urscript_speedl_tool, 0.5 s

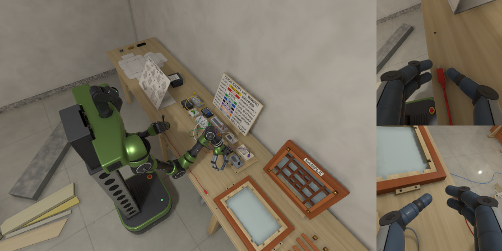R 200 1197 595, -2 64 -77, -92 -30 -24, 22, tips 0 -20 145, 12 18 146, -12 19 146. L -234 1321 1050, -42 64 64, 91 30 29, 22, tips 0 20 146, 12 -19 147, -12 -19 147. Base. Camera 1360, 0 79 62, 100 0 0

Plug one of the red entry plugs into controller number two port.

speedl(in_tool([0.000, 0.000, 0.000, 0.00, 0.00, 0.00]), a=5) # right
rq_move(212) # right
set_thumb([0.000, 0.000, 0.000]) # right
set_index([0.000, 0.000, 0.000]) # right
set_middle([0.000, 0.000, 0.000]) # right
speedl(in_tool([-0.021, 0.010, 0.015, 0.00, 0.01, -0.01]), a=5) # left
rq_move(211) # left
set_thumb([0.000, 0.000, 0.000]) # left
set_index([0.000, 0.000, 0.000]) # left
set_middle([0.000, 0.000, 0.000]) # left
set_base([0.000, 0.000, 0.000])
